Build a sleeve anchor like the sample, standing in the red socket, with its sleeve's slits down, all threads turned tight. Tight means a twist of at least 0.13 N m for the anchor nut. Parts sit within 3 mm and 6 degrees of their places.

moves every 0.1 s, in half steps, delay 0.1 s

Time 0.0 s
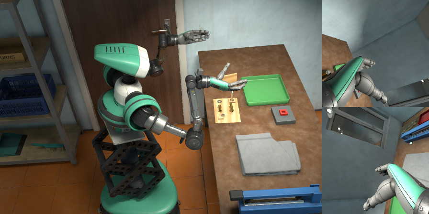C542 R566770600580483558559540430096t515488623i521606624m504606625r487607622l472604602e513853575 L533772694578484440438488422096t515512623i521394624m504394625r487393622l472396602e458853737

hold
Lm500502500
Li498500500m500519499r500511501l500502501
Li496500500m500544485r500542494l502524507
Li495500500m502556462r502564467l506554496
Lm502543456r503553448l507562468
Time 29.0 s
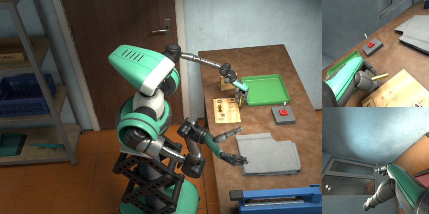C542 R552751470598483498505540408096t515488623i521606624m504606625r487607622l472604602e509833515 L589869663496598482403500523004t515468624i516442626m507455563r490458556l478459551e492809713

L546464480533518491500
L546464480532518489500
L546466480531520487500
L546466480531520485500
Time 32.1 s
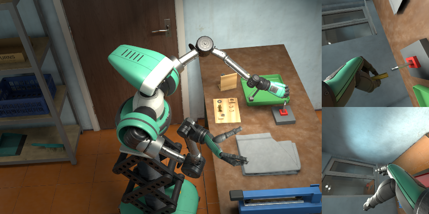C542 R552751470598483498505540408096t515488623i521606624m504606625r487607622l472604602e508833515 L646844644569550552440500580004t515468624i516442626m507455563r490458556l478459551e535782681

L499516490
L499514492497500499500
L499510496e504502494
hold
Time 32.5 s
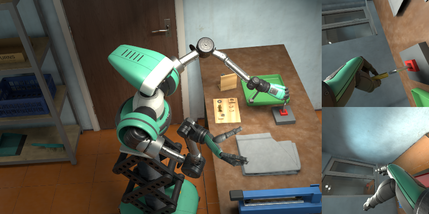C542 R552751470598483498505540408096t515488623i521606624m504606625r487607622l472604602e508833515 L646847642570551551440502580004t516468624i516443626m507455563r490457556l478458551e536784680

hold
hold
L500500500
L500504500
L499508498
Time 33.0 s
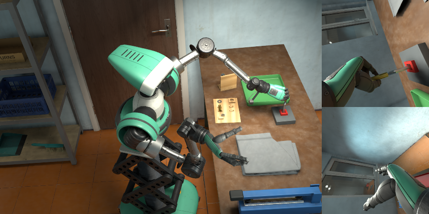C542 R552751470598483498505540408096t515488623i521606624m504606625r487607622l472604602e508833515 L646848642570551551440503580004t516468624i516443626m507455563r490457556l478458551e536784680

L500510500
L500510500
L500510500
L500510500e504498492
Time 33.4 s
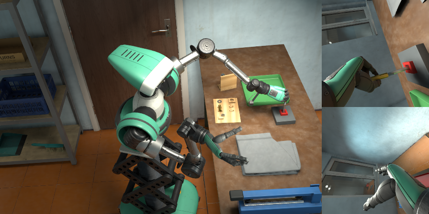C542 R551751470598482498505540408096t515488623i521606624m504606625r487607622l472604602e508833515 L646850642570551551440503580004t516468624i516443626m507455563r490457556l478458551e537785679

L501510502e503492490
L500508500
L500508500
hold
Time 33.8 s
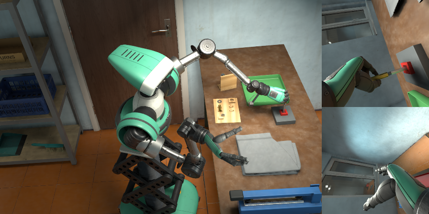C542 R552751470598483498505540408096t515488623i521606624m504606625r487607622l472604602e508833515 L646852642570551551440503580004t516468624i516443626m507455563r490457556l478458551e538784678

L500504500
hold
hold
hold
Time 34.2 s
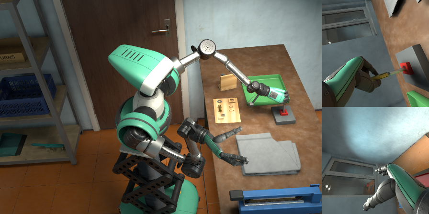C542 R552751470598483498505540408096t515488623i521606624m504606625r487607622l472604602e508833515 L647853642570551551440503580004t516468624i516443626m507455563r490457556l478458551e538785678

L498498501
L498500501
L498508501
L498518501
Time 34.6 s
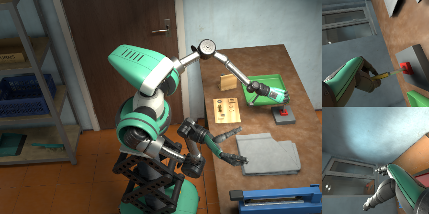C542 R552751470598483498505540408096t515488623i521606624m504606625r487607622l472604602e508833515 L646853642570551551440503580004t516468624i516443626m507455563r490457556l478458551e538785678

L500530500
L499540498e509516488
L497546499e514510478
L498546501e515500469
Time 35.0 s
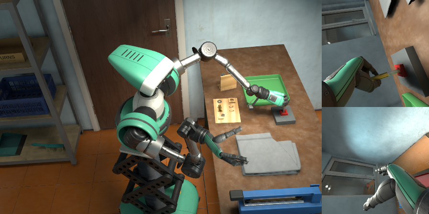C542 R552751470598483498505540408096t515488623i521606624m504606625r487607622l472604602e508833515 L646860642570551551440503580004t516468624i516443626m507455563r490457556l478458551e539788677

L498538501e514496468
L498530501e512494468
L500518500e510494473
L498512501501500502500e506494481
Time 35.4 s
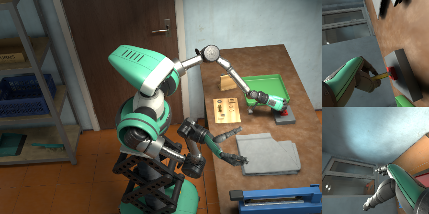C542 R552751470598483498505540408096t515488623i521606624m504606625r487607622l472604602e509833515 L646868642570551551440503580004t516468624i516443626m507455563r490457556l478458551e542788670

hold
Lt500488496
hold
hold
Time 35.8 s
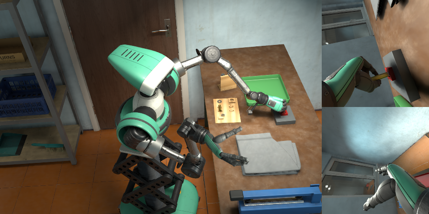C542 R552751470598483498505540408096t515488623i521606624m504606625r487607622l472604602e508833515 L646869642569551551440502580004t516468624i516443626m507455563r490457556l478458551e543787668

Lt500489497
Lt500494499i501504499
Lt499510502i499484502m500501503r500500501l500500501
Lt499529502i498471502m500500504r500502504l501501503
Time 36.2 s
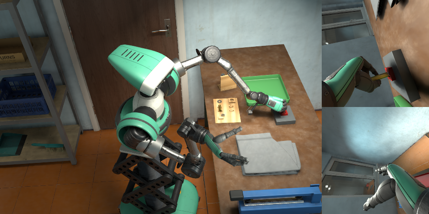C542 R552751470598483498505540408096t515488623i521606624m504606625r487607622l472604602e508833515 L646869642569551551440502580005t516468624i516442626m507455563r490457556l478458551e543787668

Lt499535501i499456498m500501506r500504505
L500500500t500535497m499501508r500501505l501502507
Li501480495m499501507r500500503l500501504
Lr500500502
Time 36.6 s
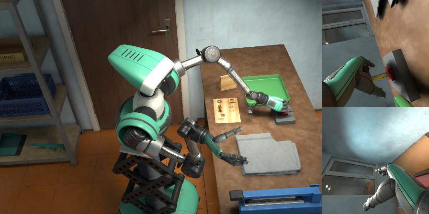C542 R552751470598483498505540408096t515488623i521606624m504606625r487607622l472604602e508833515 L646869642569551551440502580062t515505625i515400626m506457571r490460561l479460556e543787668

Lm500500502r500500502l500500502
Lr500500502
Lt500501500r500500502
Lr500500502
Ll500501501
Lt500497501i499502500
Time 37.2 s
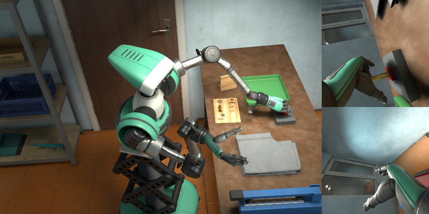C542 R552751470598483498505540408096t515488623i521606624m504606625r487607622l472604602e508833515 L646869642569551551440502580070t515512623i515399625m506457574r490460565l478460559e543787668

L494496496t500492501i499508500r500500501
L488490491t500487501i500510500
L478484486t500487499l501500500
L467480484498500501500t500489495i500508491
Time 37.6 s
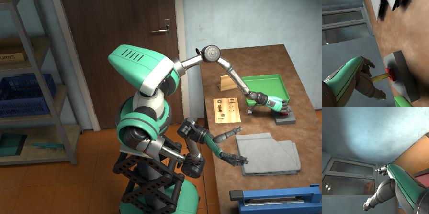C542 R552751470598483498505540408096t515488623i521606624m504606625r487607622l472604602e508833515 L645868641569551551440502580054t515502624i515408626m506457574r490460566l478461560e543786668

L454480489495496504500t500489489i500511484
L442484503493494509500t501488484i501511483
L430492524489490517500t501490487i502510490
L422502542483486523500t501492492i501503496
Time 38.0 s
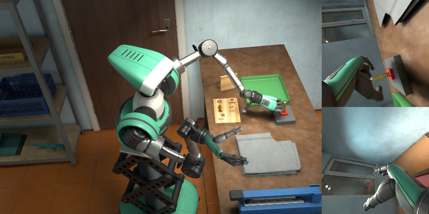C542 R552751470598482498505540408096t515488623i521606624m504606625r487607622l472604602e508833515 L634865640566556550438503578032t516487612i516422609m506457574r490460566l479461560e540780672

L417508554479484526500t500497497i500503499e453470559
L415512559478482527500t500496499i500502500e445472561
L414512562477482525500t500498499i500503499m500500499r500500499e441478561
L414514562475482526500t500499500i500501500m501500500r500500499
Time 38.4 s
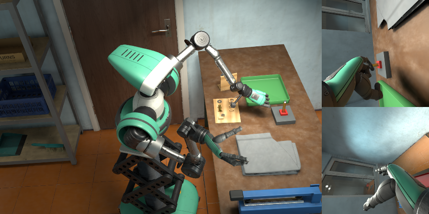C542 R552751470598482498505540408096t515488623i521606624m504606625r487607622l472604602e508833515 L617867651549573547429502571024t516481607i516426608m506457574r490460566l479461560e530774684

L414514562474482524500t500499500i500502500m501500500
L411514561474482524500t500497499i500504499m500500498r500500498l500500498
L411514561474482524500t500501500i500501500m499500500r500500501l500499500e431476539
L414514562472482523500t500501500i500498500r500500501l500500501e436468524
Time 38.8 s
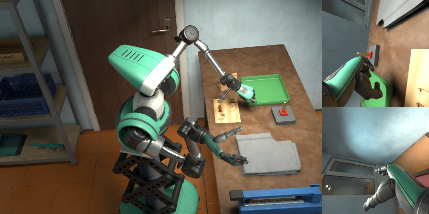C542 R552751470598482498505540408096t515488623i521606624m504606625r487607622l472604602e509833515 L598871663531587537421502561020t516478606i517429607m507457573r490460565l479461559e516772697

L414514564472482523500t500501501l500500501e437468520
L412516564471482521500m500500501e438472515
L413516566471482521500e439476513
L413518566473482520500
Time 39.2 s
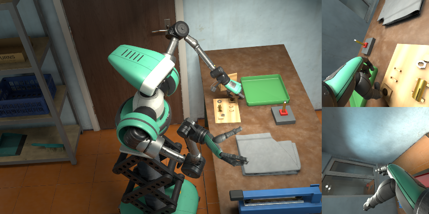C542 R552751470598482498505540408096t515488623i521606624m504606625r487607622l472604602e508833515 L580874675515597521414502551023t516479607i517427607m506457574r490460566l479461560e502767703

L420514562474484516500
L428514555476486515500
L446510540481488511500
L465508527490492508500
